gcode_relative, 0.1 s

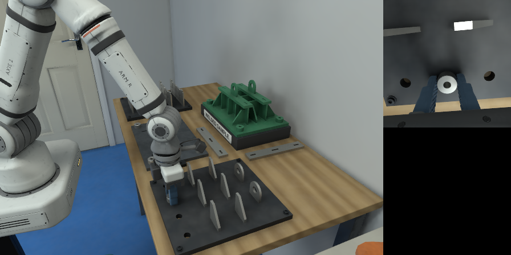R 455 -155 15, 0 0 -100, 14 -99 1, 27. Base. Camera 407 -709 527, 17 86 -48, 98 -22 -3

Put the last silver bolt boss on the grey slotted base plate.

G91 G1 X0.0 Y0.0 Z1.6 A0.0 B0.0 C0.0 S0.0
